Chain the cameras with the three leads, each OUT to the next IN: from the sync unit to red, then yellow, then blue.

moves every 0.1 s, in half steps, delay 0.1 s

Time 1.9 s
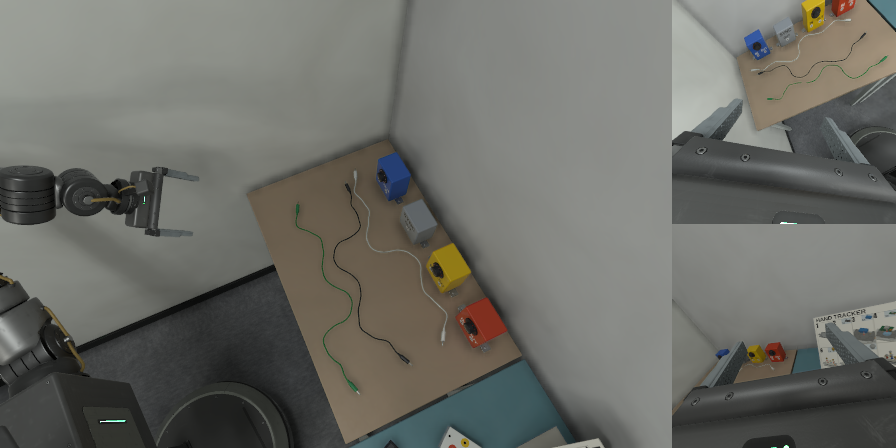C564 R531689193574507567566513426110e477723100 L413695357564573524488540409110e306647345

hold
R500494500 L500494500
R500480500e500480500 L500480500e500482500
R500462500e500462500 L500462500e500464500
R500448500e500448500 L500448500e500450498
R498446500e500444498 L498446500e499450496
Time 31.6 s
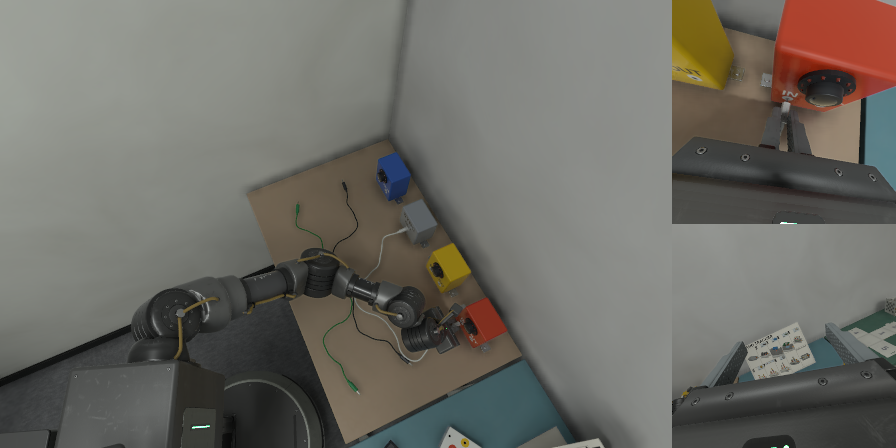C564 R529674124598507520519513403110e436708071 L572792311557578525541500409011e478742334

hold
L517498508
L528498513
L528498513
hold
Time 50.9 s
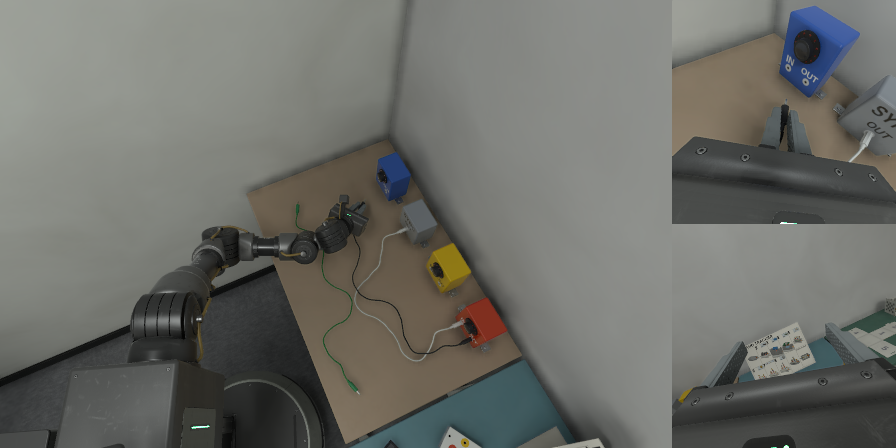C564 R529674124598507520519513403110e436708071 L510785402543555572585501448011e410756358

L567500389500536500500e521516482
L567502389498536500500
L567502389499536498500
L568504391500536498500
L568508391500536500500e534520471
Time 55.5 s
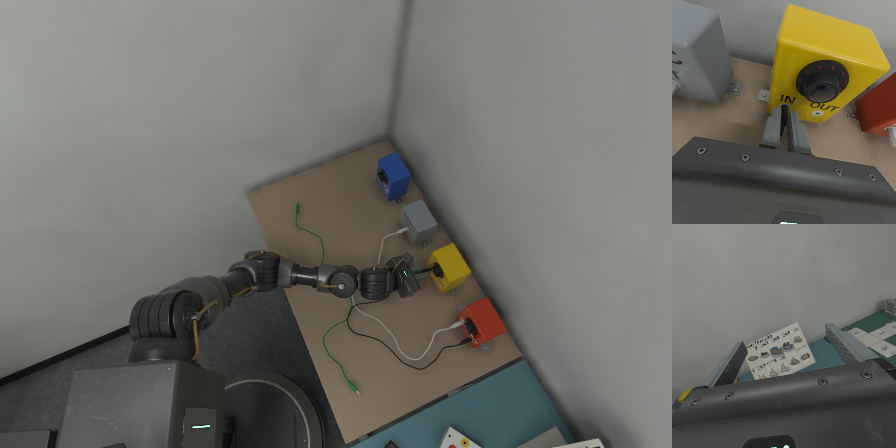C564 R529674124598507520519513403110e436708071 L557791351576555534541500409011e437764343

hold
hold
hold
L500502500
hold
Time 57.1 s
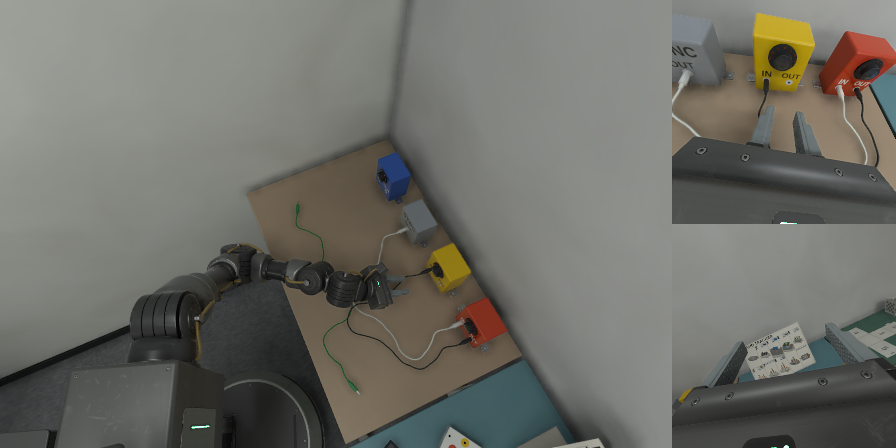C564 R529674124598507520519513403110e436708071 L536779335581555518521501402028e420763349

L431492419499542504500e463466542
L432494417499542504500
L430498417499542504500
L430500417499544504500
L429502419499544504500
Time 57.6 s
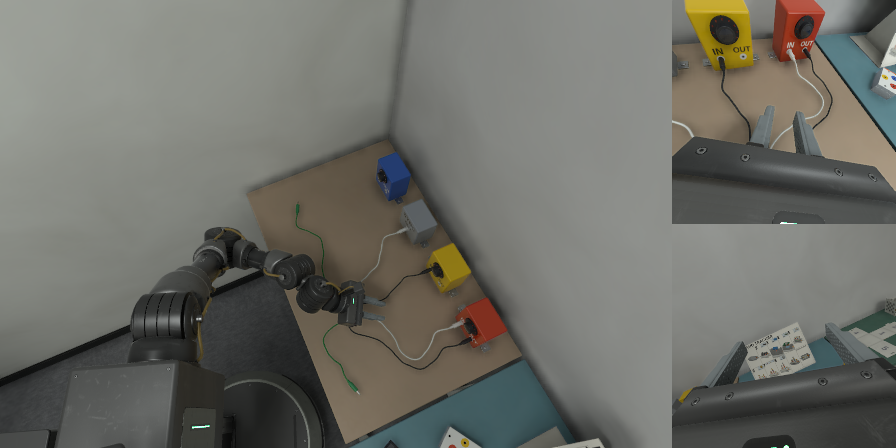C564 R529674124598507520519513403110e436708071 L520777315581557491487502401028e410756358

L429508419501544504500
L429514419501542504500
L433518420499542504500
L433524420499542504500
L433530422499542504500
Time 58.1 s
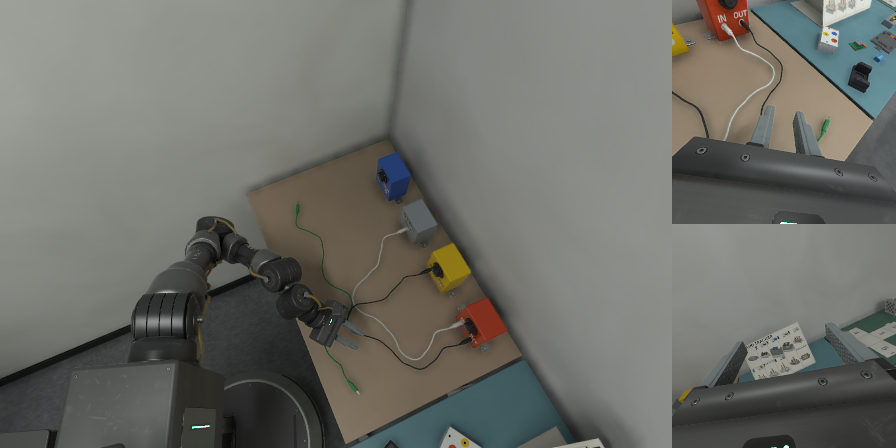C564 R529674124598507520519513403110e436708071 L503779296571560464454501411028e405751362

L436532427500540502500
L445528437500534502500
L459522451500526502500
L476512473500516502500
hold
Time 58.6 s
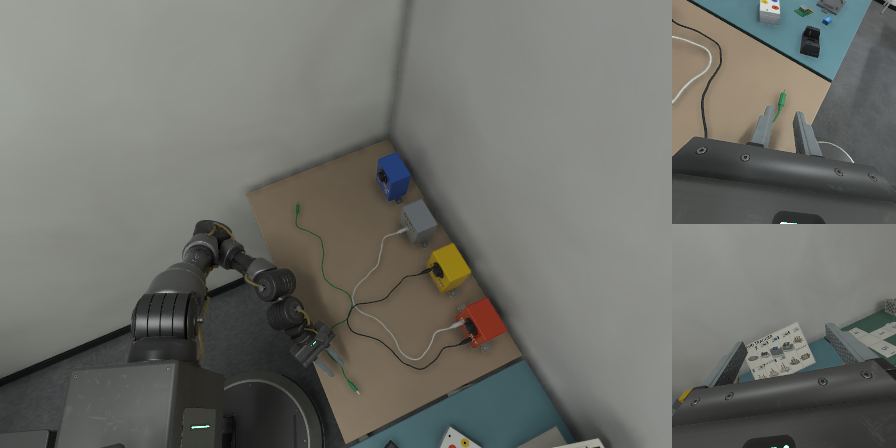C564 R529674124598507520519513403110e436708071 L489785279556561444429500429028e403753360

hold
L500500500
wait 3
L502500499
hold
hold
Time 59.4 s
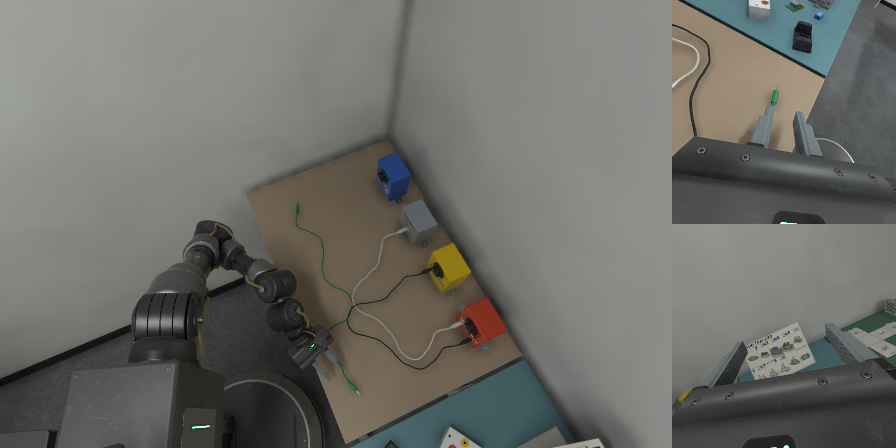C564 R529674124598507520519513403110e436708071 L488786278554561442427500431028e403753360

hold
L517512490
L538524480
L557540471
L561548468
L548546471502500500500
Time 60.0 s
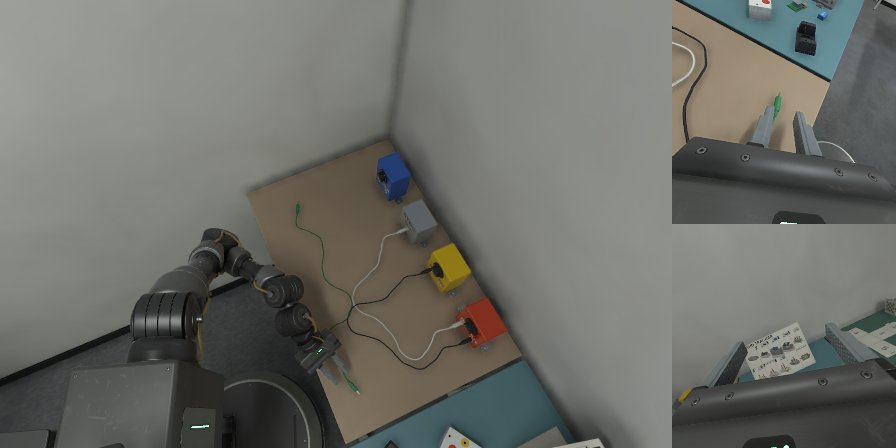C564 R529674124598507520519513403110e436708071 L494790275554561442427500431028e408758355

L530536479
L513524491
L503516497
L498508501
hold
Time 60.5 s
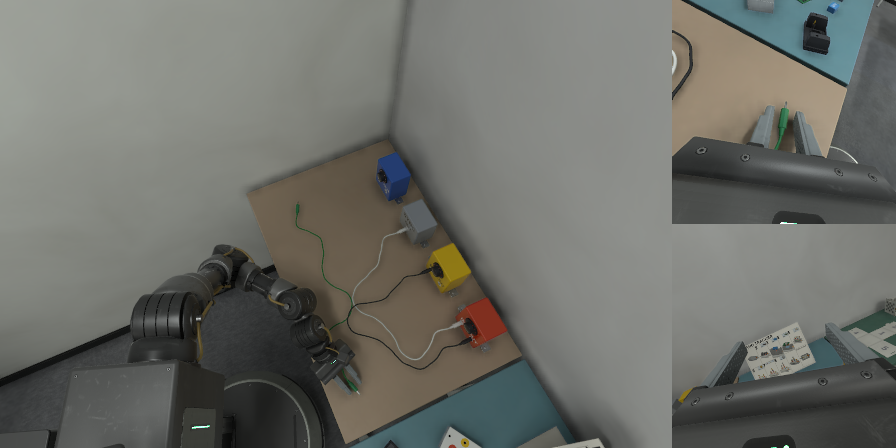C564 R529674124598507520519513403110e436708071 L501798270554562443427500431028e413765347

hold
L500500502500500500472
hold
hold
hold
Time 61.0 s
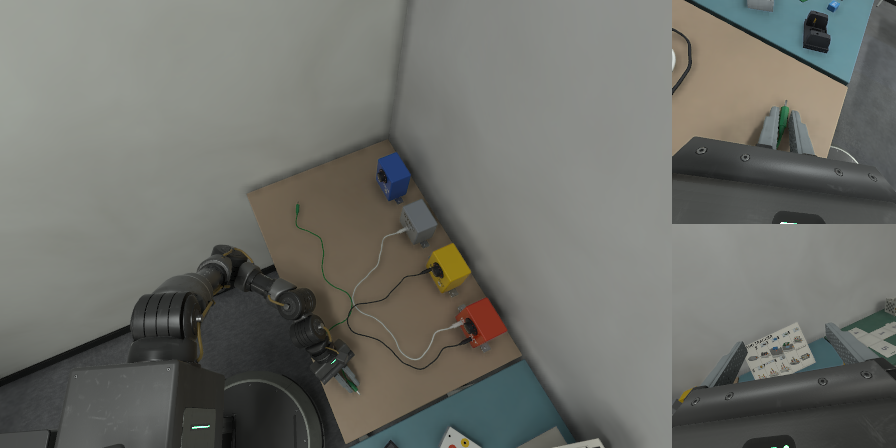C564 R529674124598507520519513403110e436708071 L501799270554562443427500431011e412765347

hold
hold
L505480505498498500500
L511460515498492501500
L523444530494480501500
L533442543489470501500
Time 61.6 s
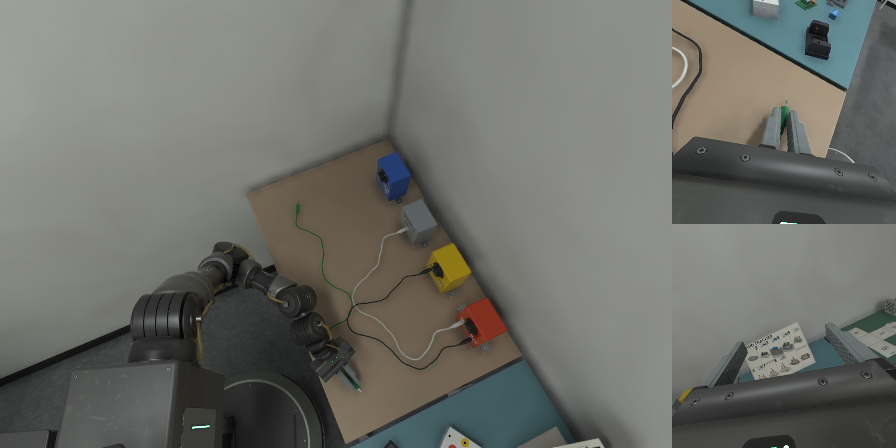C564 R529674124598507520519513403110e436708071 L502794272556561444430499429010e413763349

L544452556487464501500
L551468562487462503500
L556482567487462503500e497502497
L557488570489462503500
L557494570489462501500
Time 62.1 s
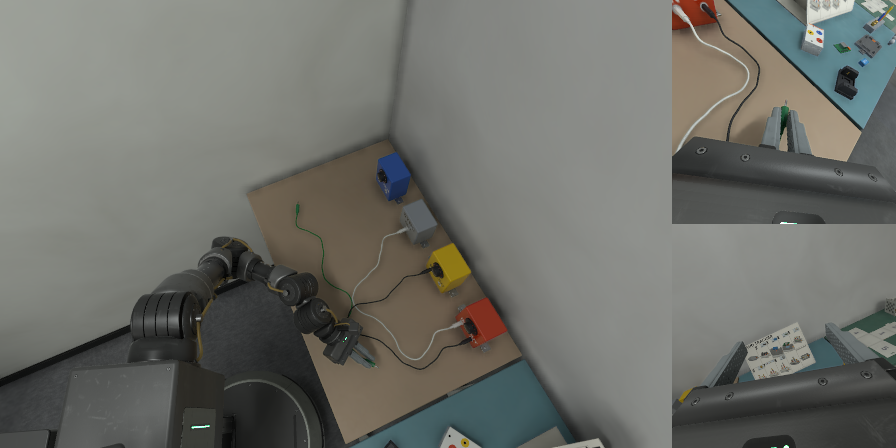C564 R529674124598507520519513403110e436708071 L513785286569557457454489412010e414761352

L558496572487460501500
L557498570487460501500
L558498572487462503500
L557502570489462503500
L559502570489462503500
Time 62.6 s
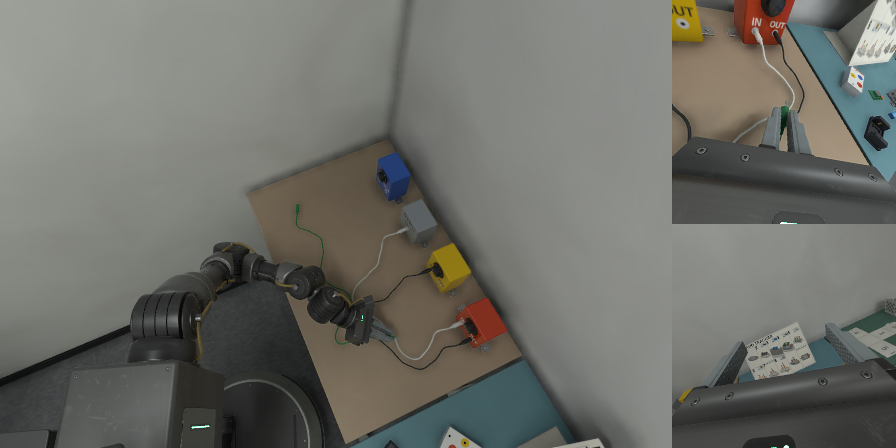C564 R529674124598507520519513403110e436708071 L528785304579555475484479404010e415763349

L557504570489462501500
L557502572487460501500
L555504571487460501500
L555504569487462503500e539516468
L555510569489462503500
